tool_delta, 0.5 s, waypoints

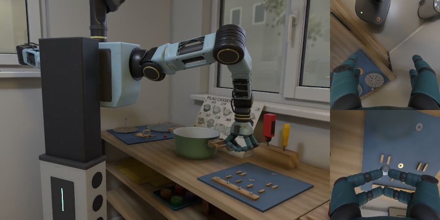R 307 345 1037, 1 100 -1, 75 -1 -66, 8, tips 19 -11 108, 19 13 109, -19 2 105, -19 -11 105. L -388 157 1448, 0 100 -1, -99 0 13, 112, tips 19 66 131, 19 -66 131, -19 -66 131, -19 66 131. Base. Camera 446, 0 16 99, 100 -1 0

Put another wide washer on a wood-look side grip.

R571391469501500434492t500506496i500489493m500498499r500503499 L500500500500500500500 B500500500
